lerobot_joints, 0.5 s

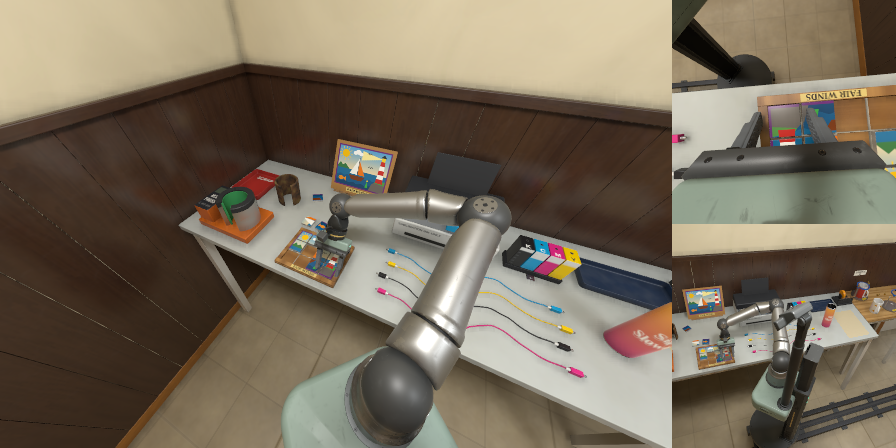R joints 65 70 79 116 -47 72 -95, 416 -5 36, -32 35 -88, 73 68 0, 63. Torso joints 524. Base. Head -21 45. Camera 8 121 678, 66 -25 -71, -36 -93 0
{"j1.pos": 64.9, "j2.pos": 70.3, "j3.pos": 79.0, "j4.pos": 116.2, "j5.pos": -46.5, "j6.pos": 72.1, "j7.pos": -95.3, "grip.pos": 57, "t1.pos": 524.2, "forward.pos": 0.0, "left.pos": 0.0, "turn_left.pos": 0.0, "pan.pos": -21.0, "tilt.pos": 45.2}

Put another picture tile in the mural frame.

{"j1.pos": 64.1, "j2.pos": 66.5, "j3.pos": 79.7, "j4.pos": 107.3, "j5.pos": -40.3, "j6.pos": 65.3, "j7.pos": -79.0, "grip.pos": 57, "t1.pos": 524.3, "forward.pos": -0.1, "left.pos": -0.1, "turn_left.pos": 0.0, "pan.pos": -21.0, "tilt.pos": 45.2}
